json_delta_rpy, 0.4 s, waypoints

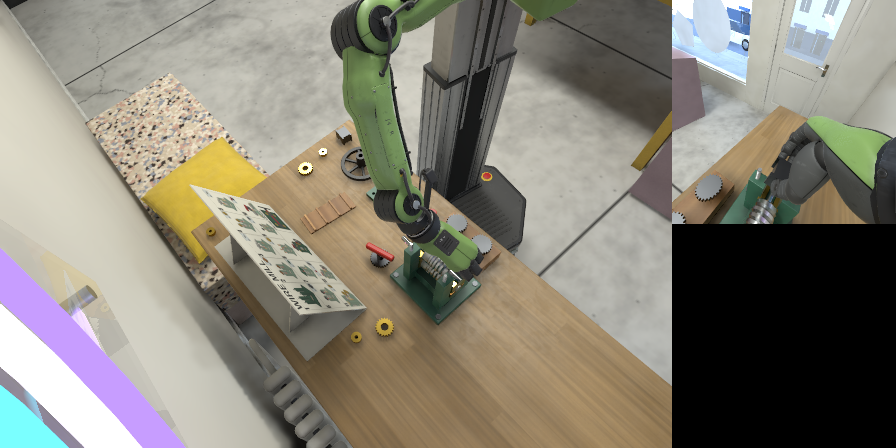R 439 -460 225, -8 28 -96, 95 31 1, 25, tips 15 26 124, 21 67 125, 4 66 125, -13 66 122. Base. Camera 709 -790 1071, -48 15 -86, 48 87 -11

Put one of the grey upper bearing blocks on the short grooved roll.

{"arm": {"position": {"x": 1.0, "y": 3.5, "z": -22.6}, "rotation": {"roll": -5.2, "pitch": -1.6, "yaw": -3.9}, "grip": 0.11, "thumb": {"thumb_x": -0.1, "thumb_y": 21.3, "thumb_z": -6.9}, "index": {"index_x": -1.2, "index_y": -11.9, "index_z": -3.9}, "middle": {"middle_x": 0.6, "middle_y": -7.0, "middle_z": -2.4}, "ring": {"ring_x": 0.9, "ring_y": -3.1, "ring_z": -1.0}}, "base": {"forward": 0.0, "left": 0.0, "turn_left": -0.1}}
